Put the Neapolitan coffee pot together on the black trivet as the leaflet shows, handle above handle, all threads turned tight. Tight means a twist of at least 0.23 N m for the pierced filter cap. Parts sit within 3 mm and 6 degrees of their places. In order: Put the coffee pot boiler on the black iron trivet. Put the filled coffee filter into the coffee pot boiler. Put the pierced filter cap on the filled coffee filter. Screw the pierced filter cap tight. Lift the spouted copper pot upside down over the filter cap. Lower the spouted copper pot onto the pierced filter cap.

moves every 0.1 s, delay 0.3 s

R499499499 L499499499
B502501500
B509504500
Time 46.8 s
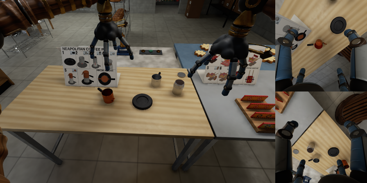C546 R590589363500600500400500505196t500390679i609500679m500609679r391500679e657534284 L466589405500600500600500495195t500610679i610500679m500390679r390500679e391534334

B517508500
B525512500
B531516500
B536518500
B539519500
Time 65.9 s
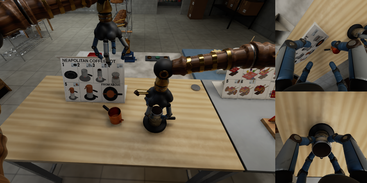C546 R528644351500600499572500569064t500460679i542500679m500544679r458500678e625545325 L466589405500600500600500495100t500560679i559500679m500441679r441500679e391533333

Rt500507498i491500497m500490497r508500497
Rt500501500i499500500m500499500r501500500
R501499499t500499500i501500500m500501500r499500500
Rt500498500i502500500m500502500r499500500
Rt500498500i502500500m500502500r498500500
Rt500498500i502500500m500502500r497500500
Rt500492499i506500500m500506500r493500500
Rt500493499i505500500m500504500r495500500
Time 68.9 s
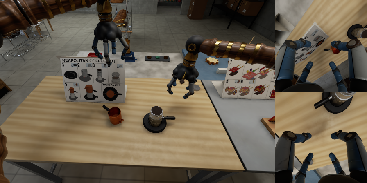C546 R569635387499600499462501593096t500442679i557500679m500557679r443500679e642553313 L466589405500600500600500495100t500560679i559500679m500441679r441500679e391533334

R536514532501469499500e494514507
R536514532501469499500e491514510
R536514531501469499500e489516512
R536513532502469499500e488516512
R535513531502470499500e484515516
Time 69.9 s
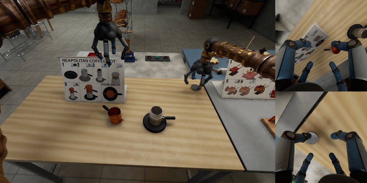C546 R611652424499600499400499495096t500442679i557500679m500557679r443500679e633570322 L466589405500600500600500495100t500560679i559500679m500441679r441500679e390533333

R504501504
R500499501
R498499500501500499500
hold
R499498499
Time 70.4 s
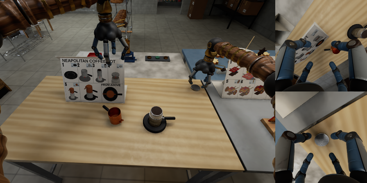C546 R617654430499600500403499477096t500442679i557500679m500557679r443500679e629573325 L466589404500600500600500495100t500560679i559500679m500441679r441500679e390533333

hold
R499498498
R499498498
hold
hold
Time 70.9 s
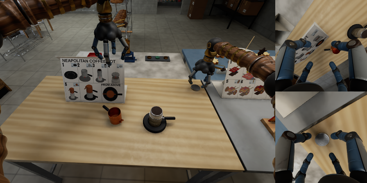C546 R617654430500600500403500477096t500442679i557500679m500557679r443500679e629572325 L466589404500600500600500495100t500560679i559500679m500441679r441500679e390534333

hold
R499503498t500505500i495500500m500494500r505500500
R498508497
R498516496t500505500i495500500m500494500
R498522496t500505500i495500500m500494500r505500500
R499524497t500505500i495500500m500494500r505500500
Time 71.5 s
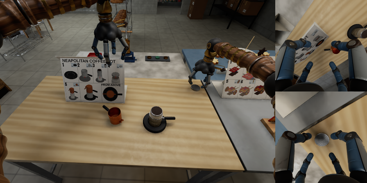C546 R617656429500600500403500477089t500446679i554500679m500554679r446500679e629574325 L466589405500600500600500495100t500560679i559500679m500441679r441500679e390534333

R499520498t500505500i495500500m500494500r505500500
R499513498t500505500i495500500m500494500r505500500
R499506499t500505500i495500500m500494500r505500500
R499501499t500505500i495500500m500494500r505500500
Rt500505500i495500500m500494500r505500500
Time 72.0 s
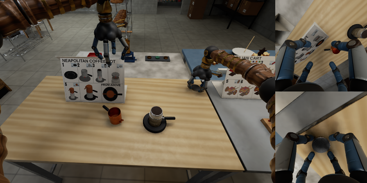C546 R616667429500600500403500477073t500453679i548500679m500545679r452500679e628580325 L466589404500600500600500495100t500560679i559500679m500441679r441500679e390534333

Rt500501500i495500500m500499500r505500500
Rt500502500i499500500m500497499r501500500
R500501499t500505498i494500498m500491497r506500498
Rt500510497i488500496m499486495r512499496
Rt500512495i484500494m499482493r516499494
hold
R499499498
R499494498500499500500t500511496i486499495r515500495e495496504
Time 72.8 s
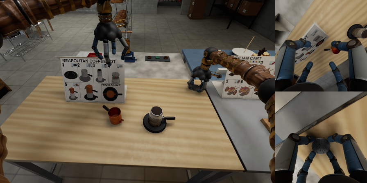C546 R616668429500600500403500477065t500457679i542500679m500542679r457500679e628581325 L466589405500600500600500495100t500560679i559500679m500441679r441500679e390534333

R497488497500498500500m500484494
R492480492500494500500
R484476485500488500500
R476475477500481500500
R468476471499476500500e512485491
R464478467499472500500e511484492
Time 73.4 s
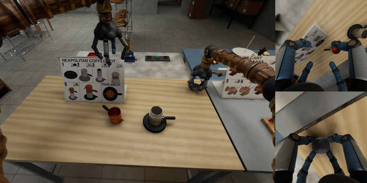C546 R615663427500600500404500472065t500457679i541501679m500541679r458501679e630577324 L466589404500600500600500495100t500560679i559500679m500441679r441500679e390533333

R462480466499470500500
R461481466499470501500
R460481466499470501500
R461480465499470501500e502490498
R461480465498470501500e501488498
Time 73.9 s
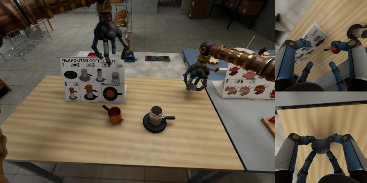C546 R596650411501600501431502428065t500457679i541500679m501541679r458501679e641567315 L466589405500600500600500495100t500560679i559500679m500441679r441500679e391533333

R461480465498470501500e498489501
R461481466499470500500
R461480466499470500500
R460481466498470501500
R460481466499470501500e492493507
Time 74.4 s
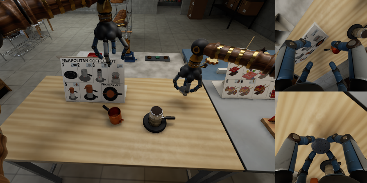C546 R577641394501600501476501403065t500457679i541500679m501541679r458501679e643561313 L466589405500600500600500495100t500560679i559500679m500441679r441500679e391533334

R461481466499470501500e489490509
R461482465499470500500e489494510
R460487465499470500500e486498513
R460494465499470501500i486498495m499484495r515499494e485501514
R460500466499470501500e481505517
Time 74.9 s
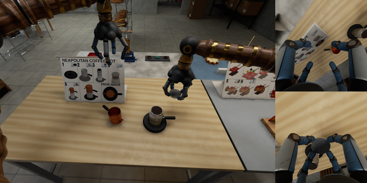C546 R556630375501600501532501405065t500457679i541500679m501541679r458501679e641556314 L466589405500600500600500495100t500560679i559500679m500441679r441500679e391533334

R464505469499473500500e482509517
R470507473499477500500e481509516
R479506480499484501500e486507511
R487504488499491501500
R494502493499496501500
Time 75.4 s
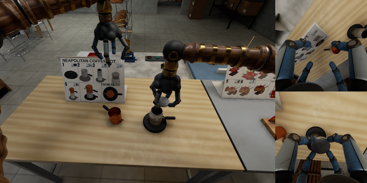C546 R533629356501600501581500441065t500457679i541500679m500541679r458500678e631556323 L466589405500600500600500495100t500560679i559500679m500441679r441500679e391534334

hold
hold
hold
hold
hold
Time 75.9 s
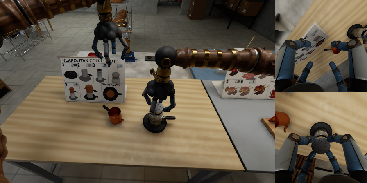C546 R528631351500600500587500452065t500457679i541500679m500541679r458500678e629557325 L466589405500600500600500495100t500560679i559500679m500441679r441500679e391533334

R501500500
R501501500
hold
hold
hold
R500501499
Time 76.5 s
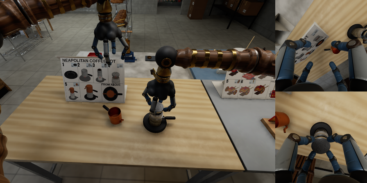C546 R528631352500600499587500451065t500457679i541500679m500541679r458500678e629558325 L466589405500600500600500495100t500560679i559500679m500441679r441500679e391533334

R500504499501500500500
R500507499
R500509498
R500509499
R500508499
R501507499
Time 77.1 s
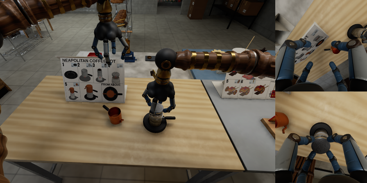C546 R528634351500600500587500451065t500457679i541500679m500541679r458500678e629560325 L466589405500600500600500495100t500560679i559500679m500441679r441500679e391533334

R501506499
R500505499
R500503499
hold
hold
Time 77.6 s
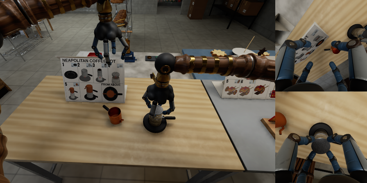C546 R529638352500600500587500451065t500457679i541500679m500541679r458500678e629562325 L466589405500600500600500495100t500560679i559500679m500441679r441500679e391533334

R500503499500506500500t500517494i478500491m498477490r522499491e498498501
R500503499500515500500t500521492i472500488m498471487r528499488
R499503499500529500500t500521491i472500487r529498487
R499503499500542500500m498471487
R499503499501547500500e497501502
R499503499501547500500e499498501
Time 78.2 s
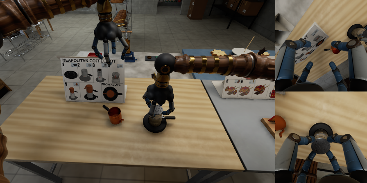C546 R529638352500600500582500442064t500457679i541500678m501541679r458501678e629561325 L466589405500600500600500495100t500560679i559500679m500441679r441500679e391533334

R499503499500547500500
R499503499500547500500e497500502
R499503500500547500500
R499503500500547500500e497499502
R499503500500547500500
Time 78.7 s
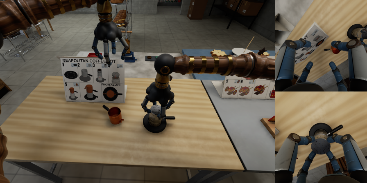C546 R528638352500600501502501400063t500458678i541501678m500541679r458501678e629560326 L466589405500600500600500495100t500560679i559500679m500441679r441500679e391534334

R499503500500547500500i473498488e499498501
R499503500500546501500
R500503500501546500500
R500503500500547500500e499500501
R500503501500547500500
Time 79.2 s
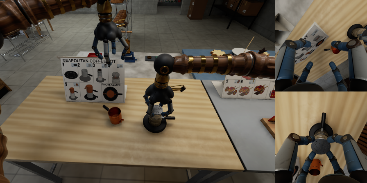C546 R528638352500600500429501429063t500458678i541501678m501541679r458501678e628558326 L466589405500600500600500495100t500560679i559500679m500441679r441500679e391534334

R500503501500547500500e499499501
R500503500501547501500i473498488m496471487
R501503500501547500500e498499501
R501503500500547500500
R501503499500547501500e499498500
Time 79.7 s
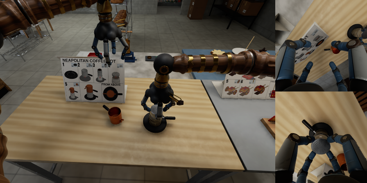C546 R528638352501600500401501510063t500458678i541500678m501540679r458501678e628557326 L466589405500600500600500495100t500560679i559500679m500441679r441500679e391534334

R502503499500547501500
R502503499500546500500e500499500
R502503499500546500500
R502503499500547500500e500499500
R502503498500547500500
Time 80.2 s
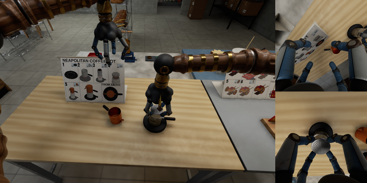C546 R528639352500600501446500584063t500458678i540501678m500540679r458501678e628555326 L466589405500600500600500495100t500560679i559500679m500441679r441500679e391534334

R502504498501547500500e499496500
R502504498501547500500e499496500
R501503498500547500500e498498501
R501503498500547501500
R501503497501547500500e500498500
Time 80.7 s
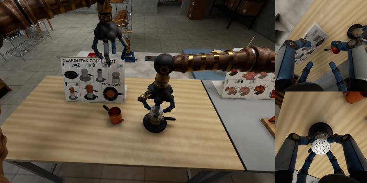C546 R528639352500600500531499595063t500458678i541501678m500540679r458501678e628552325 L466589405500600500600500495100t500560679i559500679m500441679r441500679e391533334

R501503497501542500500
R501504497500532500500e498498501
R501503498500521500500i474497488
hold
hold
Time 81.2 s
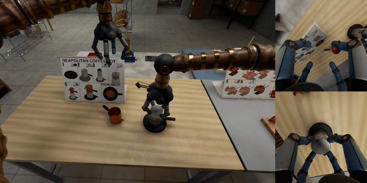C546 R529639352500600501592499538063t500458678i540501678m500540679r458501678e627549325 L466589405500600500600500495100t500560679i559500679m500441679r441500679e391534334

hold
Rt500512496i485498495m498483494r517499494
R500502497t500501500i498500500m500498500r502500500
R500501497t500499500i501500500m500501500r499500500
R500499498t500499500i501500500m500501500r499500500
R500494498t500498500i501500500m499502500r498500500
R500488497t500498500i502500500m499502500r498500500
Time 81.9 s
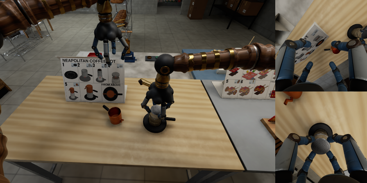C546 R529639352500600500598500520065t500457679i541501678m501541679r457501678e627548325 L466589405500600500600500495100t500560679i559500679m500441679r441500679e391534334

R500487497t500498499i502500499m499502499r497500499
R499490498i503500500m500504500r498500500
R499495499t500499500
Ri503499501m500503500
hold
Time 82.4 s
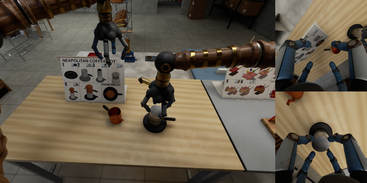C546 R529635351500600501598499521071t500454679i544501678m500544679r454501678e627546324 L466589405500600500600500495100t500560679i559500679m500441679r441500679e391533334

hold
R500499499500491500500t500502500i497500500m500497500r501499501
R499499500499480500500t500508500i491500500m500491500r507499501
R500499500499468500500t500512500i488500500m500488500r511499500e500507502
R500499499500459501500t500502500i496500499m500496499r504500499
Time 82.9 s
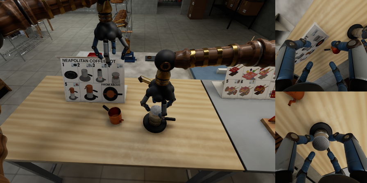C546 R528634351500600501598500521076t500453679i547500679m500547679r453501678e627546324 L466589405500600500600500495100t500560679i559500679m500441679r441500679e391534334

R500499499500455501500t500501500i499500500m500499500r501500500e501509501
R500500499500454500500t500503500i497500500m500497500r504500500
R500500499500454500500t500510497i487500496m500488496r512500496
R500500498500454500500t500501500i499500500m500499500r501500500e500509502
R500499499501454500500t500501500i498500500m500499500r502500500
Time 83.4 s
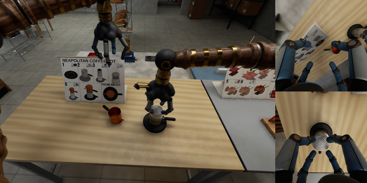C546 R528634352500600500566501575060t500459679i539500678m500539678r460500678e628549324 L466589405500600500600500495100t500560679i559500679m500441679r441500679e391533334

R500499499501454500500t500507498i491500497m500491497r510500497e498506502
R500500499500454500500t500501501i501500501m500501501r500500501
R500499499500454500500t500504499i494500498m500494498r506500498
R500499499500454500500t500495502i507500503m500506503r494500503e498506502
R500500499500454500500
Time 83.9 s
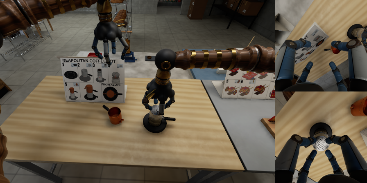C546 R528634352500600500484500599048t500466678i533500678m500534678r466500678e629553325 L466589405500600500600500495100t500560679i559500679m500441679r441500679e391533334

R500500499500454500500
R501500498500454500500e500507501
R500499499501453500500i501500500r499500500
R500499499501453500500e500505501
R500499499500454500500
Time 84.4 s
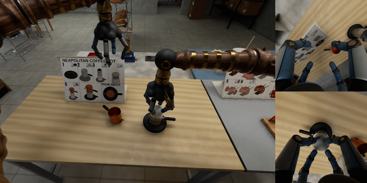C546 R528634352500600500413500549050t500465679i534500679m500534679r466500679e629558325 L466589405500600500600500495100t500560679i559500679m500441679r441500679e391533334

R500499499500454500500e497505502
R500500499500454500500
R500499499501454500500e500507501
R500499499501454500500
R500500498500454500500e500505501
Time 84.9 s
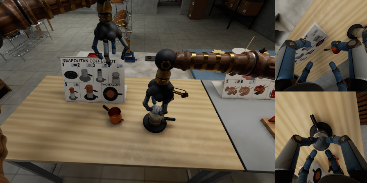C546 R528634352500600499407499462051t500465679i535500679m500535679r465500679e629560325 L466589405500600500600500495100t500560679i559500679m500441679r441500679e391533334

R500500498500454500500
R500499499500454500500e499503501
R500500499500454500500
R500499499501454500500e499505501
R500499499501454500500
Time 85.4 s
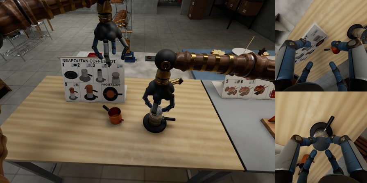C546 R528634352500600500480500402051t500465679i535500679m500535679r465500679e629563325 L466589405500600500600500495100t500560679i559500679m500441679r441500679e391534334

R500499499500454500500e499503501
R500500499500454500500
R500501499500460500500
R500505498500476500500e499506501
R500507499500497501500e500505500
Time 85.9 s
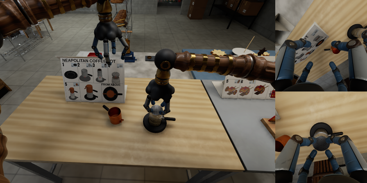C546 R528633352500600500563500423051t500465679i535500679m500535679r465500679e629565326 L466589405500600500600500495100t500560679i559500679m500441679r441500679e391533334

R500505499500522500500e501502500
R500504499500540500500e501503500
R500504499501546500500e500503500
R500504499501547500500e500501500
R500504499500548500500m498501501r501500500e500500500
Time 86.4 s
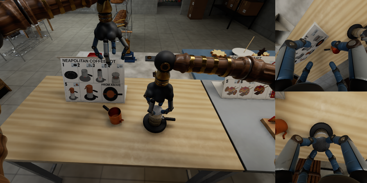C546 R528635352500600499569499428050t500465679i536500679m501534678r464500679e629566326 L466589405500600500600500495100t500560679i559500679m500441679r441500679e391533334

R500503499500548500500i499501500m498502501
R500503499501548500500
R500503499501548500500e500500500
R500503499501547500500m498502502r502501500
R500503499500547500500i498501500
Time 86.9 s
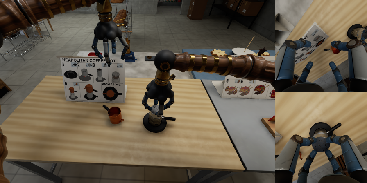C546 R528635352500600499496499400050t500465679i536500679m501534678r464500679e629565326 L466589405500600500600500495100t500560679i559500679m500441679r441500679e391533334

R501503499500548500500m497502502e500500500
R501504499500548499500m497503502
R500504499500547499500r502501499e499497501
R500504499500547499500
R501504499500548499500i498500499m497504502
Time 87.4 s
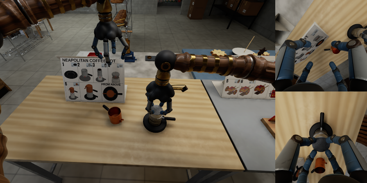C546 R528635352499600500420499440050t500465679i536500679m501534679r464500679e629564325 L466589405500600500600500495100t500560679i559500679m500441679r441500679e391533334

R501504499500548499500e499499501
R501504499500548499500e499497501
R501504499500548499500r503502499e497500502
R501504499499547499500m497505502e497499502
R501504499499547499500r504502499e497498502
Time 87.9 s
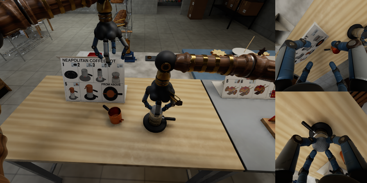C546 R528635352499600500403499525050t500465679i535500679m500534678r464499679e629562325 L466589405500600500600500495100t500560679i559500679m500441679r441500679e391533334

R501504499499548499500e497499502
R501504499499548500500e498499501
R501504499499548500500
R501504499499547500500m497505502r505501498
R501504499499547500500e499501501
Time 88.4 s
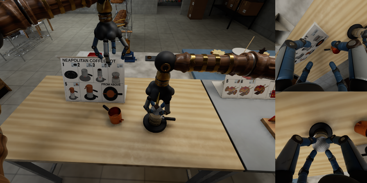C546 R528635352500600501459499591050t500465679i535500679m500535678r464500679e629560325 L466589405500600500600500495100t500560679i559500679m500441679r441500679e391533334

R501504498499548500500m496506503e498498501
R501504498499548500500e498498501
R501503498499547500500r506501498e498499501
R501504499499547501500
R501504499499543501500i498499499
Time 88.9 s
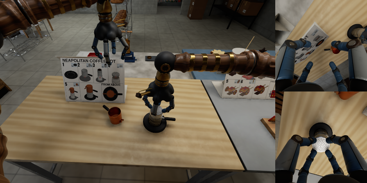C546 R528636352500600501545499589051t500465679i535500679m500535678r464500679e629558325 L466589405500600500600500495100t500560679i559500679m500441679r441500679e391534334

R501504498499535501500e500500500
R500504498499524501500m496506503
R500504498499511501500
Ri498499499
Rr505501499
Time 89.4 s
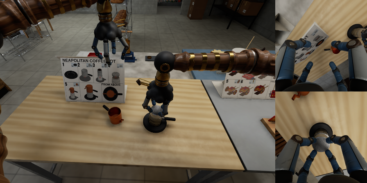C546 R528636352500600500597499526051t500465679i535501679m500535679r464500679e628555325 L466589405500600500600500495100t500560679i559500679m500441679r441500679e391534334

R501504498500501501500m496507503
hold
hold
R501501499499499501500t500498500i500499500m496509503r503501499
R501497499500496501500r502500499
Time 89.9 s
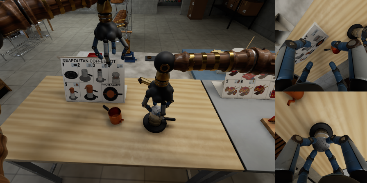C546 R528636352501600500598499520051t500465679i535500679m500535679r465500679e628555325 L466589405500600500600500495100t500560679i559500679m500441679r441500679e391534334

R501496499500483501500
R500495498500469500500i501500500m501500499r498499500
R500497499500460500500m503495498r496499501e500505501
R500499499500455500500
R500499499500454500500i501500500m502496498e500506501
